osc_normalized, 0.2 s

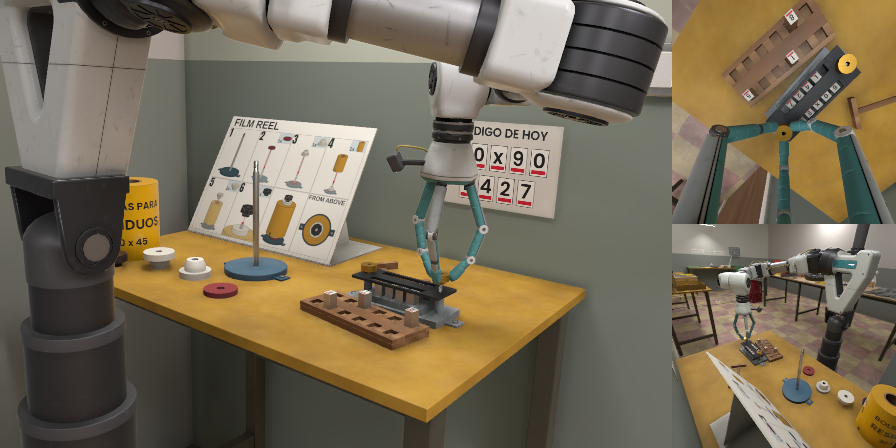R 467 -241 876, -1 1 -100, 96 27 0, 21, tips 0 -16 198, 14 8 199, -16 9 199. Base. Camera -329 -737 1162, 73 65 -23, 67 -74 3

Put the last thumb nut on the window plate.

[0.000, -0.003, -0.019, 0.000, 0.000, 0.000, 0.93, 0.000, 0.000, 0.000, 0.000, 0.000, 0.000, 0.000, 0.000, 0.000, 0.000, 0.000, 0.000]
